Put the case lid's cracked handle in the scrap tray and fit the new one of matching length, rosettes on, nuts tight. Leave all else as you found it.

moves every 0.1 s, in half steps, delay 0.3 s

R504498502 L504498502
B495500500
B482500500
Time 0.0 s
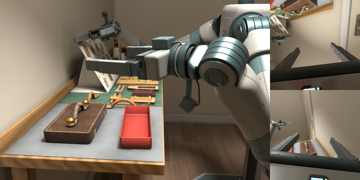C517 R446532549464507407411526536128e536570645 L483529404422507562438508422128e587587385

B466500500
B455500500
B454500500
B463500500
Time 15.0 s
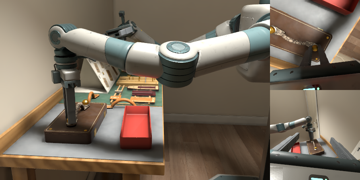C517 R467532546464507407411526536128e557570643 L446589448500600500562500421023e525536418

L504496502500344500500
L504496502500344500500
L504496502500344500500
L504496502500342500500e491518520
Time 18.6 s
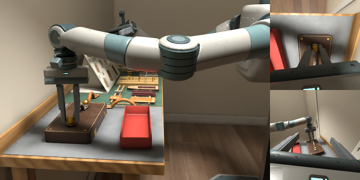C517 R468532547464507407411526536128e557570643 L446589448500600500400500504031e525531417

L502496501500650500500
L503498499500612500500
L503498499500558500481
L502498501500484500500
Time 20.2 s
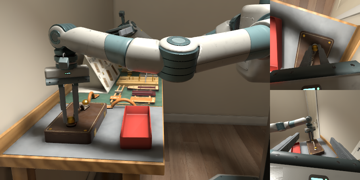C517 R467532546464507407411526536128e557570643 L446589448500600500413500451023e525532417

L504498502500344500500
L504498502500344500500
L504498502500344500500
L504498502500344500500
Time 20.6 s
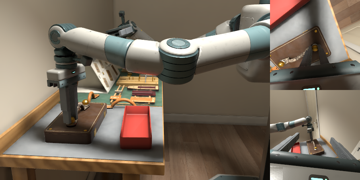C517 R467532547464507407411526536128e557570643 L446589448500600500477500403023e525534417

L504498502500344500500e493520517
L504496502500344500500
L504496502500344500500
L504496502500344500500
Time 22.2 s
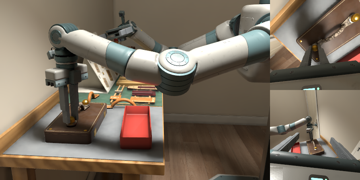C517 R467532547464507407411526536128e557570643 L447589448500600500558500582023e525542421

L504498502500592500508
L502498501500632500500
L502496501500648500500
L503498499500654500500
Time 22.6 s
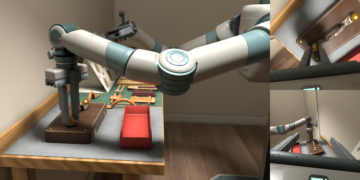C517 R468532547464507407411526536128e557570643 L447589448500600500565500576033e525541421

L503496499500656500500
L503498499500656500500
L503498499500658500500
L502498501500658500500
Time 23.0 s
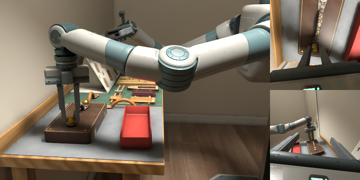C517 R468532547464507407411526536128e557570643 L447589448500600500600500499031e525538419

L502496501502658501500
L504498502500658500500
L503496499500656500500
L504496502500656500500
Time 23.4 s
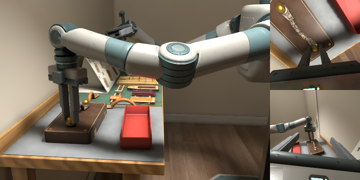C517 R468532547464507407411526536128e557570643 L446589448500600500567500426031e525536418

L502496501500656500500
L504498502501658498500
L502498501501658498500
L502498501500658500500
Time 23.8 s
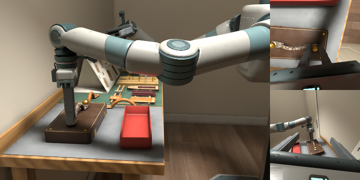C517 R468532547464507407411526536128e557570643 L447588448500600500490500400031e525534417

L502498501502658501500
L503498499502658501500
L503498499500656500500
L503498499500656500500
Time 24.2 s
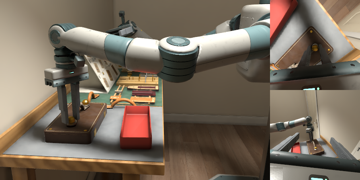C517 R467532547464507407411526536128e557570643 L447589448500600500426500433031e525532417

L504496502500656500500
L502496501500658500500
L502496501500650500500
L502498501500612500500
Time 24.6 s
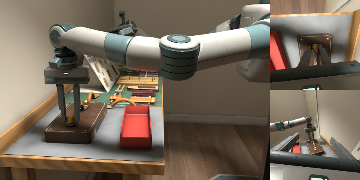C517 R468532547464507407411526536128e557570643 L447589448500600500402500519031e526530416

L504498502500558500481
L504498500500484500500
L504498502500420500500e497512510
L504498502500376500500
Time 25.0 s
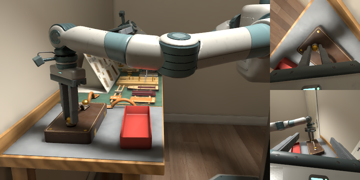C517 R468532547464507407411526536128e557570643 L446589448500600500432500573029e526529416

L504498502500354500500
L504498502500348500500
L504498502500346500500
L504498502500344500500
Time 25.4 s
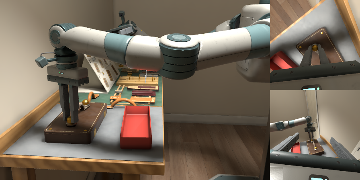C517 R467532547464507407411526536128e557570643 L446589448500600500410500543024e526530416

L504496502500344500500
L504496502500344500500
L504496502500344500500
L504496502500344500500
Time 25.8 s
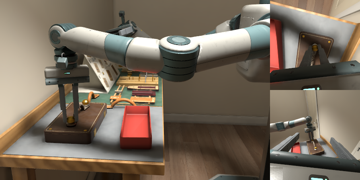C517 R467532546464507407411526536128e557570643 L446589448500600500407500464024e525532417

L504496502500344500500
L504496502500344500500
L504496502500344500500
L504496502500344500500e494516515
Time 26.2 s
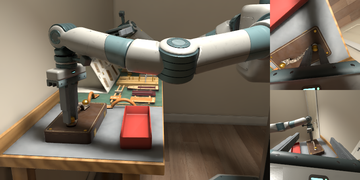C517 R467532547464507407411526536128e557570643 L446589448500600500473500404024e525533417

L504496502500344500500
L504496502500344500500
L504496502500344500500
L504496502500344500500
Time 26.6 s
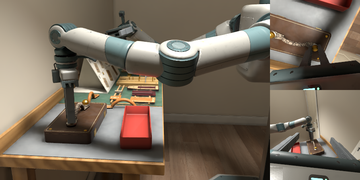C517 R467532547464507407411526536128e557570643 L446589448500600500544500410024e525535417

L504496502500344500500
L504496502500344500500
L504496502500344500500
L504496502500344500500
